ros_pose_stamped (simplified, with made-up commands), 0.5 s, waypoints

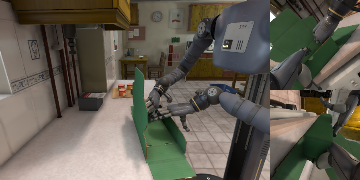R 489 -116 945, 84 -5 -54, 7 100 1, 0, tips 15 41 124, 21 52 126, 4 54 125, -12 54 121, -28 51 109. L 400 13 937, 31 -8 -95, -88 35 -32, 96, tips 15 35 107, 21 -129 107, 4 -127 111, -13 -127 107, -31 -121 88. Base. Camera 680 547 1305, -22 -92 -32, -97 24 -1
right_pose: {position: {x: 0.4894, y: -0.1165, z: 0.9452}, orientation: {x: 0.031, y: 0.877, z: -0.011, w: 0.479}}
right_gripper: {position: 0.0000}
right_thumb: {thumb_x: 0.0151, thumb_y: 0.0407, thumb_z: 0.1237}
right_index: {index_x: 0.0207, index_y: 0.0524, index_z: 0.1256}
right_middle: {middle_x: 0.0037, middle_y: 0.0536, middle_z: 0.1249}
right_ring: {ring_x: -0.0120, ring_y: 0.0543, ring_z: 0.1210}
right_little: {little_x: -0.0278, little_y: 0.0511, little_z: 0.1089}
left_pose: {position: {x: 0.3997, y: 0.0133, z: 0.9366}, orientation: {x: -0.556, y: 0.815, z: -0.122, w: 0.106}}
left_gripper: {position: 0.0960}
left_thumb: {thumb_x: 0.0147, thumb_y: 0.0351, thumb_z: 0.1074}
left_index: {index_x: 0.0210, index_y: -0.1290, index_z: 0.1072}
left_middle: {middle_x: 0.0037, middle_y: -0.1271, middle_z: 0.1108}
left_ring: {ring_x: -0.0128, ring_y: -0.1273, ring_z: 0.1075}
left_little: {little_x: -0.0313, little_y: -0.1209, little_z: 0.0885}
base: {forward: 0.0000, left: 0.0000, turn_left: 0.000}

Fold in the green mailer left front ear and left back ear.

right_pose: {position: {x: 0.4882, y: -0.1176, z: 0.9362}, orientation: {x: 0.030, y: 0.868, z: -0.014, w: 0.495}}
right_thumb: {thumb_x: 0.0192, thumb_y: 0.0697, thumb_z: 0.1094}
right_index: {index_x: 0.0194, index_y: 0.0341, index_z: 0.1167}
right_middle: {middle_x: 0.0044, middle_y: 0.0458, middle_z: 0.1209}
right_ring: {ring_x: -0.0121, ring_y: 0.0521, ring_z: 0.1199}
right_little: {little_x: -0.0277, little_y: 0.0512, little_z: 0.1089}
left_pose: {position: {x: 0.4089, y: 0.0631, z: 0.9498}, orientation: {x: -0.580, y: 0.803, z: -0.130, w: 0.040}}
left_thumb: {thumb_x: 0.0152, thumb_y: 0.0367, thumb_z: 0.1063}
left_index: {index_x: 0.0208, index_y: -0.1295, index_z: 0.1064}
left_middle: {middle_x: 0.0036, middle_y: -0.1304, middle_z: 0.1080}
left_ring: {ring_x: -0.0127, ring_y: -0.1311, ring_z: 0.1046}
left_little: {little_x: -0.0303, little_y: -0.1249, little_z: 0.0835}
